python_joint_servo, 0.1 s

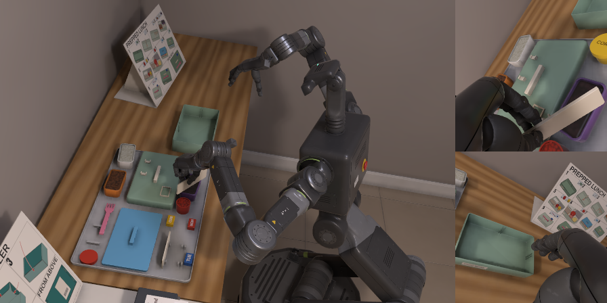R joints 138 29 -76 110 -87 103 -99, 433 -63 281, 0 0 -100, 100 0 0, 96, tips 15 -12 123, 21 106 124, 4 106 125, -13 107 122, -28 104 102. L joints 135 85 -101 128 85 -71 30, 443 319 116, 3 1 -100, -97 26 -3, 0, tips 15 -39 123, 23 -53 125, 6 -53 125, -10 -43 56, -22 -42 51. Torso joints 144. Base. Camera -129 1528 1321, 27 -73 -62, -89 -44 12
right.servo_j([2.408, 0.514, -1.328, 1.917, -1.521, 1.794, -1.735])
right.gripper.move(0.096)
right.move_thumb(0.015, -0.012, 0.123)
right.move_index(0.021, 0.106, 0.124)
right.move_middle(0.004, 0.106, 0.125)
right.move_ring(-0.013, 0.107, 0.122)
right.move_little(-0.028, 0.104, 0.102)
left.servo_j([2.354, 1.486, -1.771, 2.231, 1.490, -1.237, 0.519])
left.gripper.move(0.000)
left.move_thumb(0.015, -0.039, 0.123)
left.move_index(0.023, -0.053, 0.125)
left.move_middle(0.006, -0.053, 0.125)
left.move_ring(-0.010, -0.043, 0.056)
left.move_little(-0.022, -0.042, 0.051)
torso.move(0.144)
base.move(0.000, 0.000, 0.000)

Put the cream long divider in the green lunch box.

right.servo_j([2.407, 0.514, -1.328, 1.918, -1.521, 1.793, -1.735])
left.servo_j([2.362, 1.312, -1.838, 2.181, 1.509, -1.122, 0.512])
left.move_thumb(0.017, -0.058, 0.116)
left.move_index(0.021, -0.043, 0.122)
left.move_middle(0.005, -0.044, 0.120)
left.move_ring(-0.010, -0.043, 0.055)
left.move_little(-0.021, -0.041, 0.051)
